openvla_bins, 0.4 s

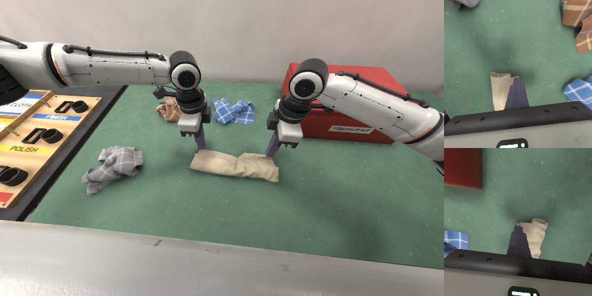R 160 15 517, -4 58 81, -11 81 -58, 0. L -70 -10 537, 3 59 81, 12 -81 58, 0. Base. Head 6 54. Camera 1268, 0 -58 -81

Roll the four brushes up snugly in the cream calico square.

128 130 131 128 128 128 0 128 131 131 128 128 128 0 128 128 128 128 128
